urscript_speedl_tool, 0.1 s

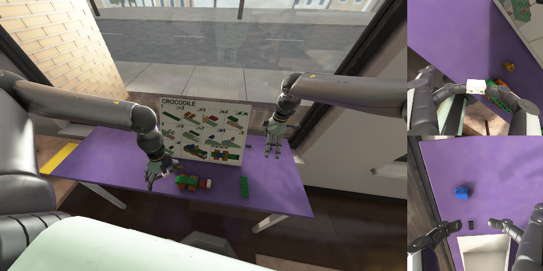R 322 523 445, 0 100 0, -15 0 -99, 43, tips 0 -31 129, 23 103 129, 0 29 130, -23 103 129. L -165 552 276, 0 100 0, 85 0 52, 27, tips 0 24 128, 23 -78 145, 0 -20 130, -23 -77 145. Base. Camera 609, 0 74 68, 100 0 0

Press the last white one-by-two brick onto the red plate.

speedl(in_tool([0.000, 0.000, 0.000, 0.00, 0.00, 0.00]), a=5) # right
rq_move(168) # right
set_thumb([0.000, 0.000, 0.000]) # right
set_index([0.000, 0.000, 0.000]) # right
set_middle([0.000, 0.000, 0.000]) # right
set_ring([0.000, 0.000, 0.000]) # right
speedl(in_tool([-0.143, 0.148, -0.001, -0.01, 0.00, -1.32]), a=5) # left
rq_move(231) # left
set_thumb([0.000, 0.000, 0.000]) # left
set_index([0.000, 0.000, 0.000]) # left
set_middle([0.000, 0.000, 0.000]) # left
set_ring([0.000, 0.000, 0.000]) # left
set_base([0.000, 0.000, 0.00])
